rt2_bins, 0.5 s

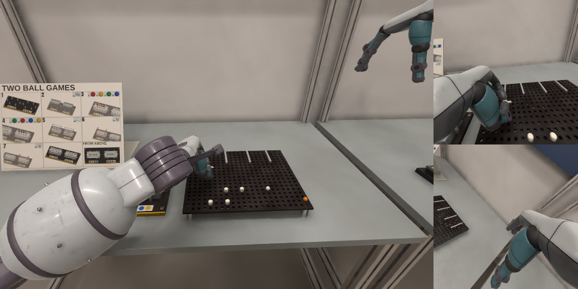R 603 -676 1138, 0 0 -100, 100 0 0, 119, tips 21 -14 152, 30 130 154, 6 130 155. L 723 -202 870, 17 -49 -86, -97 9 -24, 0, tips 24 -43 133, 27 -69 136, 8 -54 84. Base. Head -23 31. Camera 262 -35 1247, 79 -34 -52, -39 -92 0

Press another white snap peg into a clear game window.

0 128 128 128 128 128 128 0 128 128 128 128 128 128 128 128 128 128 128 134 179 103 83 254 128 128 128 128 128 128 128 128 129 128 128 128 128 128
